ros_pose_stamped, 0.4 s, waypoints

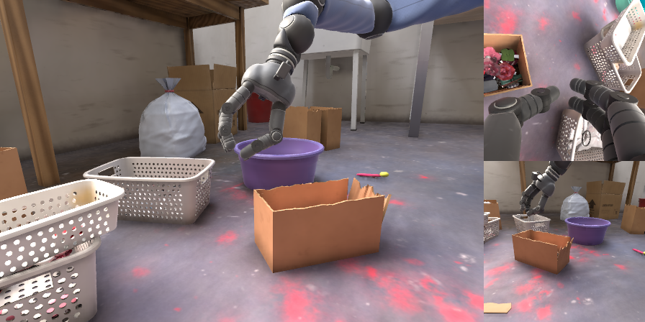R 1012 -276 201, 55 25 -80, 84 -24 50, 13, tips 0 -18 176, 15 17 178, -15 17 178. Camera 1135 235 309, -23 -94 -26, -97 25 -3
pose: {position: {x: 1.0122, y: -0.2756, z: 0.2011}, orientation: {x: 0.724, y: 0.612, z: 0.306, w: 0.083}}
gripper: {position: 0.0133}
thumb: {thumb_x: 0.0000, thumb_y: -0.0184, thumb_z: 0.1764}
index: {index_x: 0.0152, index_y: 0.0173, index_z: 0.1783}
middle: {middle_x: -0.0152, middle_y: 0.0174, middle_z: 0.1776}

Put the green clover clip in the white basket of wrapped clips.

pose: {position: {x: 0.9589, y: -0.1944, z: 0.1862}, orientation: {x: 0.780, y: 0.492, z: 0.387, w: -0.001}}
gripper: {position: 0.0141}
thumb: {thumb_x: 0.0000, thumb_y: -0.0188, thumb_z: 0.1765}
index: {index_x: 0.0152, index_y: 0.0169, index_z: 0.1783}
middle: {middle_x: -0.0152, middle_y: 0.0177, middle_z: 0.1777}
